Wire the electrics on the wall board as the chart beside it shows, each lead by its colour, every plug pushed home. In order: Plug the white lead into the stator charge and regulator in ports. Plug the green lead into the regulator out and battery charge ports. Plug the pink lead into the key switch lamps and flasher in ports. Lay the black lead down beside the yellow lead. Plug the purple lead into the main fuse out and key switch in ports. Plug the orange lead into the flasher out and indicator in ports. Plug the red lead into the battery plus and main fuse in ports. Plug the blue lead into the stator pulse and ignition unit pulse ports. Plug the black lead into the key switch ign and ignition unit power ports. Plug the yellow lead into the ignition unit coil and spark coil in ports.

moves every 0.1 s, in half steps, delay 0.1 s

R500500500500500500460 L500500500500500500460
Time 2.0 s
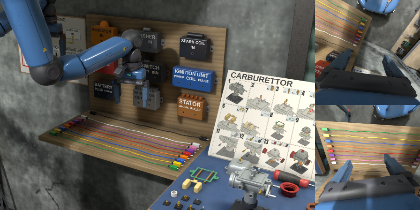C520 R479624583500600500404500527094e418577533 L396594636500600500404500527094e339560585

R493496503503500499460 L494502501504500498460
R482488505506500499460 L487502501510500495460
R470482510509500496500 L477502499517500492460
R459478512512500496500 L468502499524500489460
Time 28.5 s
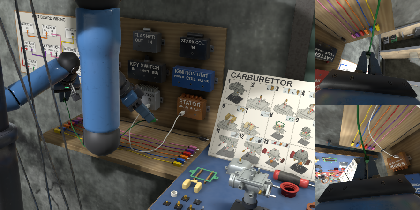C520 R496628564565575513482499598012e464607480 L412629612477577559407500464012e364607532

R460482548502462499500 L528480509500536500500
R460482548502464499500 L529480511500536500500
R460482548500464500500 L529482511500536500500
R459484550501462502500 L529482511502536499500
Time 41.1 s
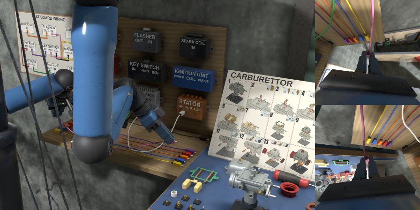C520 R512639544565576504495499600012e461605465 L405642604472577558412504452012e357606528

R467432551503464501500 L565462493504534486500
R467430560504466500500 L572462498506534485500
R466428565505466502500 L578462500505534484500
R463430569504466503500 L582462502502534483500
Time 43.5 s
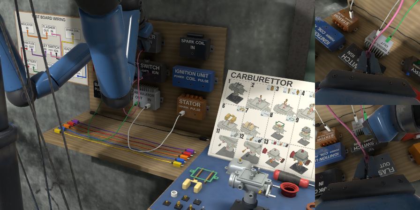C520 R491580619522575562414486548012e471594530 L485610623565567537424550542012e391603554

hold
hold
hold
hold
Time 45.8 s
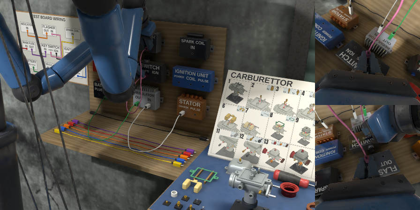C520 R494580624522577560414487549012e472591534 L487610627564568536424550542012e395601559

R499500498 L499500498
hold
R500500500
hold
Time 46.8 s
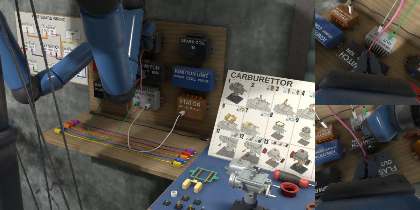C520 R494580624522576561414486548012e472592533 L487610627565567537424550542012e394601557

R498500497498500501510 L498500497500500500510
R498500497498500501509 L498500497500500500509
hold
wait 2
L500498500
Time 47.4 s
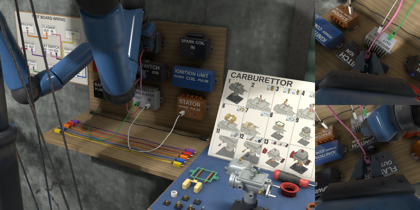C520 R493580624522576561414486549021e472592533 L487610627565567537424550542021e393602557

R495496491 L494496494
R489488476 L482490480
R482482460 L468484468
R479482446501502502500 L458482457498498501500
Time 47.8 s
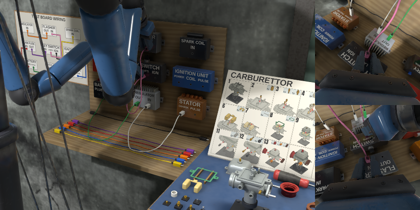C520 R492578620522576561414486549021e471593532 L485609624565567537424550542021e392602555

R487494436502510503500 L444488458496492505500
R505518428500522504500 L433502467491484509500
R521540431498528508500 L429516480488478511500
R532554443495532512500 L434528493485474513500
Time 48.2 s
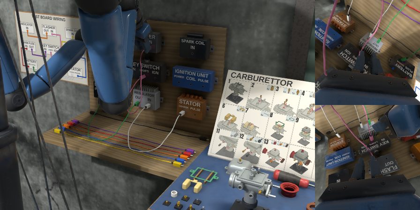C520 R491579606526576559420483558021e469597525 L472607616559571539419548533021e385605549

R536560454492534514500 L441534506482474513500
R538562462492534514500 L448536513481474511500
R539562467490532515500 L450538517483474510500
R536560470491532517500 L450538517483472510500
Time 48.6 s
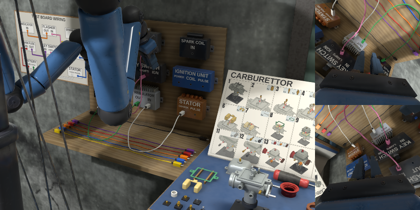C520 R499593596531582548439479576021e470601515 L459615617545581539411544511021e381606547

R537560472494532517500 L452536518482472508500
R538562474494530517500 L456536520481474506500
R538562474492530518500 L457538522480474505500
R539560476495530519500 L457538522480472502500
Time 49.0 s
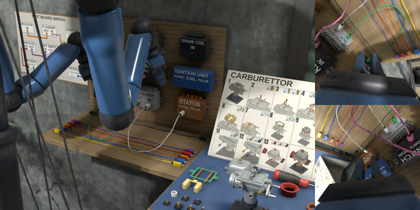C520 R507606590529589535462477590021e471603510 L449623622532588535409539486021e381606548

R540562477497530520500 L457538522480472502500
R540562477497530520500 L457538522479474500500
R542560476499530519500 L459538525479474500500
R543560478499530519500 L457538526480472497500
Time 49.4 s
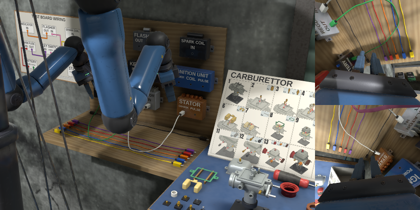C520 R516620585523594527487476596021e474604506 L439632626526593526414535462021e380605550

R543564478502530520505 L458540528479470496506
R543564483504532519500 L458540528481470495500
R546564483505532520500 L460540531481472495500
R548564487506530519500 L462542535482472492500
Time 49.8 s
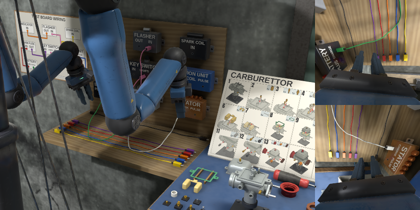C520 R526634581514596524514474596021e476604504 L430641633524596517427529439027e380605554

R552568494508530518500 L464546543482470489500
R557570503507530517500 L469548552482470489500
R560566517508526514500 L484546562485474490500
R559558536509520511500 L501544571489480492500
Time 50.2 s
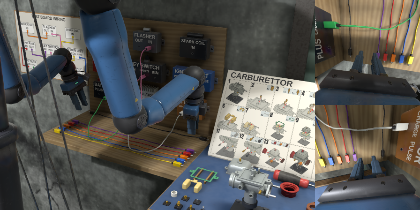C520 R538650580506596526539474588026e481603504 L423651643529595509444524421027e379603561

R553542550506512506500 L514534570494488494500
R542524559 L526520566499494498500
R531510556 L529510555
R524500546 L527502544
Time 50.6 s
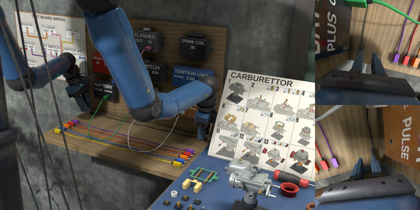C520 R548658591503596529547473584026e491598514 L427658658531595507452522415027e383597576

R517496530 L518500529
R508496514500500500500 L507498512
hold
hold
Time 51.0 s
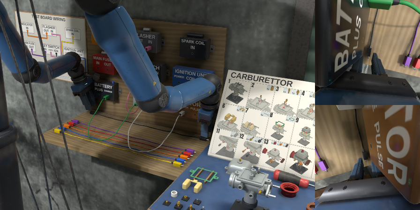C520 R551658597504596529547473584026e496593520 L430658663531595508452523415027e386592584

hold
R501510502502500499500 L504508503502502499500
R502520503 L508518502502504499500
R501522502501500497500 L505520502
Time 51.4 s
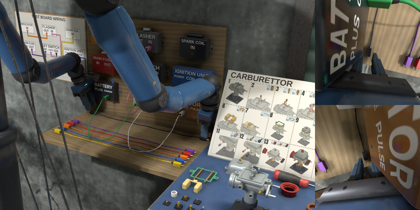C520 R551660597504595529547472584026e496593520 L430660663531595508451524416027e386592584

R500520500 L503518501
R497518499 L500516500
R500512500 L500514500
R500506500 L499508498
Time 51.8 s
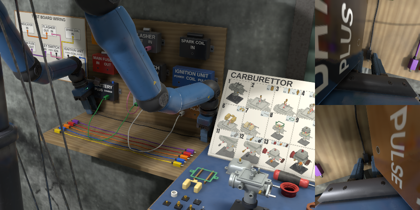C520 R551664597505595530546472584026e497593521 L431664664531595508450524416027e387591585

hold
hold
R500504500500500500474 L500504500500502500473
hold
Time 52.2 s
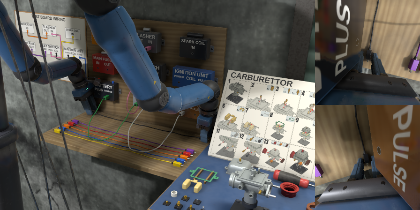C520 R551664597505595530546472584026e497592521 L431664663532595508450524417027e387591585

L500504500500500500500
hold
hold
hold
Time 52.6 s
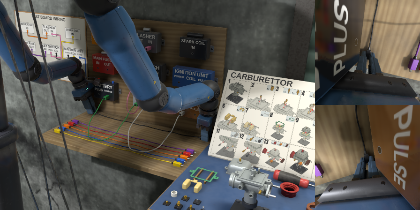C520 R551664597505595530546471584012e497593521 L431664663532594508450524417012e387591585

L501504502
R500506500
hold
hold
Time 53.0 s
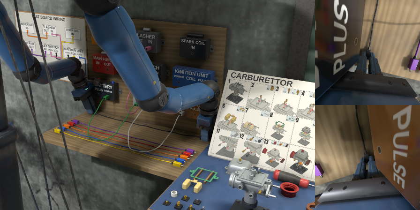C520 R551664597505595530546471584012e497593521 L431664663532594508450524417012e387591585

R500490500 L501486502
R498472497 L499470498
R490462483 L490462483
R479464463 L478466462
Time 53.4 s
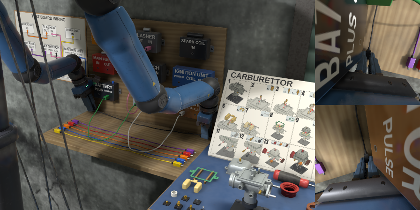C520 R551660597505595530546471584012e496594520 L431660663532595508450524417012e386592584

R466472443497500502500 L465472442498500501500
R456478430493500504500 L456478430495500503500
R450482423490500506500 L450482423491498505500
R445482418488500507500 L446484420488498507500
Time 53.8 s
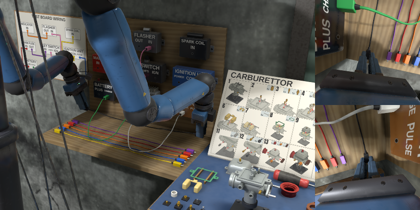C520 R543654583504596527547475585012e488600510 L423654650530595506450522416012e382599572

R443484415486500508500 L445486418486498508500
R444488412484500509500 L446488416486500508500
R447492410483500507500 L447492410488500507500
R451496408485500506500 L451496408487498505500
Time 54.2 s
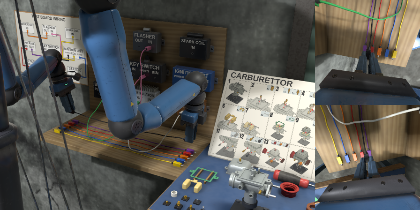C520 R531651565499599517548486586012e478605499 L411651632525597498450512414012e376604558

R455502408486500508500 L455502408489498504500
R459508411488500507500 L460508412490500506500
R463520422489500504500 L464518424491500505500
R469530437490500503500 L470528439493500504500
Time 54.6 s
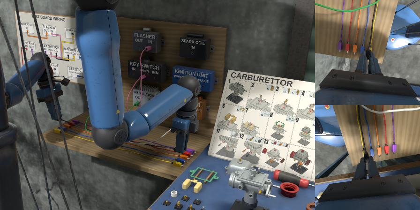C520 R521652545494600508549496587012e469607488 L402652613522597491451503413012e371607543

R484540463495500503500 L484540463495500503500
R495546487 L495548487
R500542500 L499544498
R501532502 L501532502
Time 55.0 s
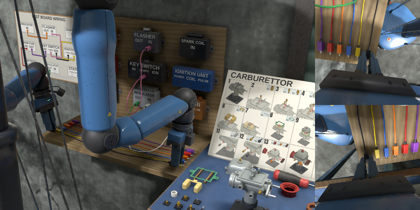C520 R518661539493600505549500587012e463607483 L399661606521597488451500413012e370607535

R500516500 L500516500
R499504498
hold
hold
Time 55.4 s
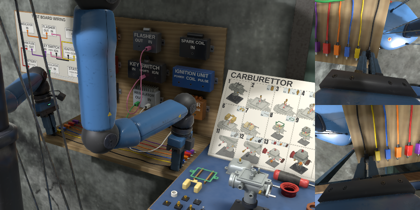C520 R518664539493600505549499587012e463607483 L399664606521597489451500413012e370607535

hold
hold
R501500502 L501500502
L502500503
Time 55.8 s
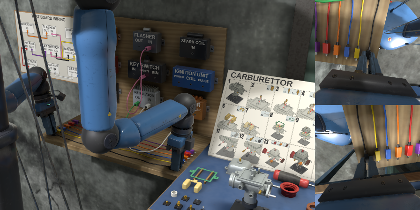C520 R518664539493600505549499587012e463607483 L399664606521597488451500413012e370607535

R501500502
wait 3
R500500500500500500510 L500500500500500500510
R500500500500500500505 L500500500500500500505
hold
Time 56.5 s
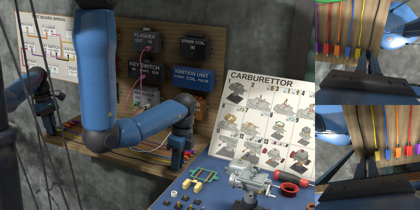C520 R518664539493600505549499587012e463607483 L399664606521597488451500413012e370607535

hold
hold
hold
R500490500 L500488500
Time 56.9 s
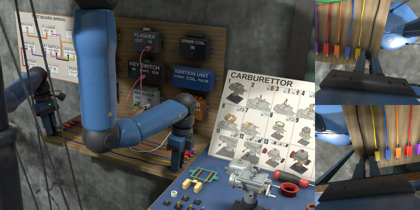C520 R518664539493600505549499587017e463607483 L399664606521597488451500413017e370607535

R500472500 L500472500
R503458505498500497500 L502458503502500503500
R505450513495500491500 L507450512506500510500
R510454522490500487500 L513454520510500517500
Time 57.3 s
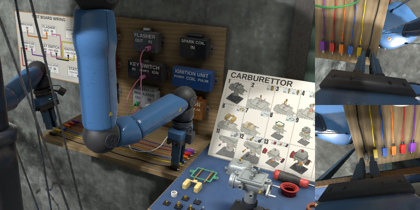C520 R519657540495600504549499587017e464607483 L399657607518598490451500413017e370607535

R515466531487500482500 L518464529513500523500
R517478539487500477500 L521476534515500526500
R519484542486500476500 L523484537517500530500
R519488542486500476500 L524488539518498531500
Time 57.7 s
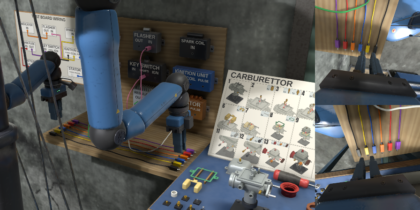C520 R522651547510599495549500587017e467607488 L403650614500600500451500413017e372607540

R519490542485500474500 L525490541518498531500
R519492542485500474500 L524492539518500531500
R520492544485500474500 L524492539518500531500
R522494543485500474500 L525494541518500531500
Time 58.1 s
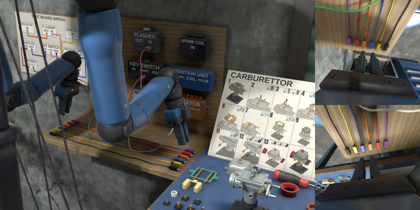C520 R526649556529594483549500587017e471606496 L409648622476596513451500413017e378606548

R522496543485500474500 L525496541518500531500
R519498542486500476500 L523498540517500530500
R518502540487500477500 L522502538517500527500
R517510534488500479500 L520512535515502523500
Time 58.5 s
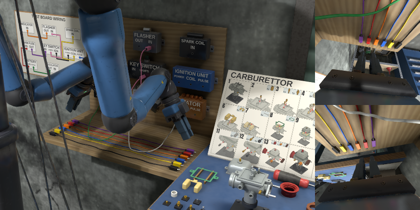C520 R531648566546584473549501587017e474604506 L414648631455586525452500412017e387603556

R514524529492498482500 L516524525512502521500
R508534518495498487500 L512534516508500514500
R502540508 L504540507
R498532501 L501532502
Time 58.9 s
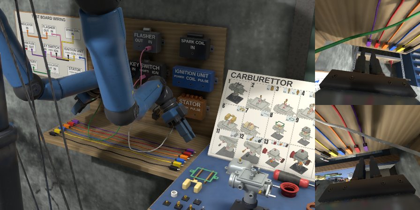C520 R534654571556576468549500587017e475601514 L417654637444576531451500413017e394600561

R500514500 L499514498
R500502500 L499502498
hold
hold
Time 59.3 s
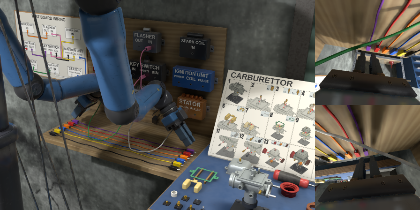C520 R534657571556577469549500587017e475601515 L417657636444577531451500413017e395600562

R499514498500502500500 L500514500500502500500
R497526499500504500500 L498528501
R497528499 L498530501
R500524500 L500524500
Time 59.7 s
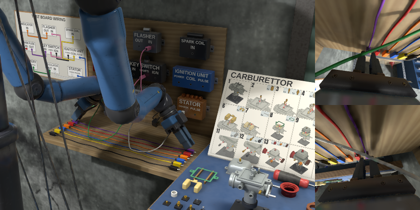C520 R533661571556577468550500586017e475601516 L417661637444577532451500413017e395600562

R499516498 L499514498
hold
hold
R500498500500500500483 L500498500500500500483
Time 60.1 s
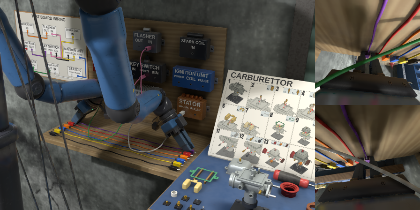C520 R533664571556577468550500586017e475600517 L417664636444577532451500413017e395600562

hold
hold
hold
hold
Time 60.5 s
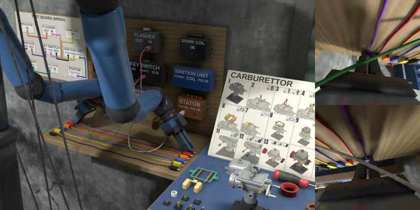C520 R533663571556577468550500586012e475600517 L417664637444577532451500413012e395600562

hold
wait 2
R500480500 L500480500
R499460498 L499460498500502500500
R493448488500496500500 L493448488500506500500
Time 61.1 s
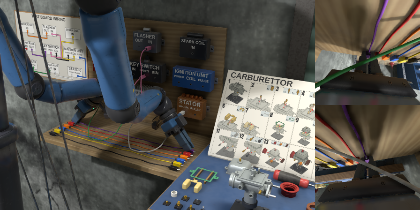C520 R533662571556577468550500587012e475600516 L417662637444577532450500413012e395600562

R485446474500490500500 L485446474500510500500
R471454452500480500500 L475454452501518502500
R460466433499472498500 L464468431501526502500
R455478420499466498500 L457478419501532502500
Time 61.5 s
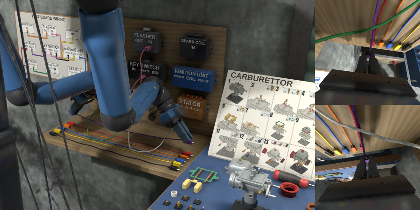C520 R530651566557577473543500590012e471604506 L414651631448577537443500418012e387604553

R451484417499464498500 L456484417501534502500
R451486422499464498500 L456486422500534500500
R451484433500464500500 L461486430498534501500
R449476462500464500500 L477478451500534500500
